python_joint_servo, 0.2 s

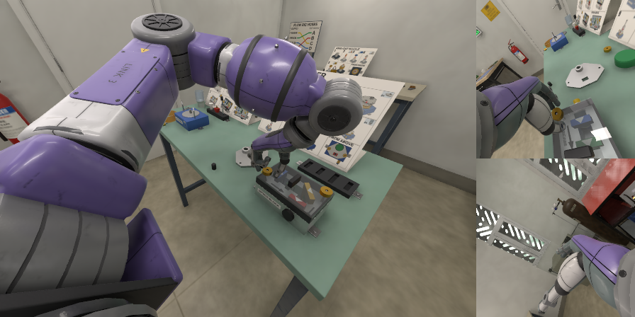R joints 51 118 30 134 -120 74 -5, 454 -298 495, 96 27 5, 28 -95 -11, 96, tips 15 -12 123, 21 106 124, 4 106 125, -13 107 122. L joints 152 46 -118 117 96 -111 165, 439 260 91, 1 0 -100, 19 -98 1, 33, tips 15 -23 125, 23 -70 125, 7 -71 125, -10 -40 66. Torso joints 331. Base. Head 49 37. Camera 169 66 375, 52 60 -61, 76 -65 0
right.servo_j([0.892, 2.059, 0.528, 2.335, -2.100, 1.297, -0.093])
right.gripper.move(0.096)
right.move_thumb(0.015, -0.012, 0.123)
right.move_index(0.021, 0.106, 0.124)
right.move_middle(0.004, 0.106, 0.125)
right.move_ring(-0.013, 0.107, 0.122)
left.servo_j([2.652, 0.796, -2.053, 2.042, 1.671, -1.946, 2.877])
left.gripper.move(0.033)
left.move_thumb(0.015, -0.023, 0.125)
left.move_index(0.023, -0.070, 0.125)
left.move_middle(0.007, -0.071, 0.125)
left.move_ring(-0.010, -0.040, 0.066)
torso.move(0.331)
base.move(0.000, 0.000, 0.000)
head.move(0.863, 0.654)

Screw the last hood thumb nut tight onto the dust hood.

right.servo_j([0.894, 2.058, 0.529, 2.334, -2.099, 1.296, -0.095])
left.servo_j([2.650, 0.764, -2.071, 1.964, 1.769, -1.956, 2.994])
left.move_thumb(0.016, -0.022, 0.124)
left.move_index(0.023, -0.071, 0.125)
left.move_middle(0.007, -0.070, 0.125)
left.move_ring(-0.010, -0.040, 0.065)
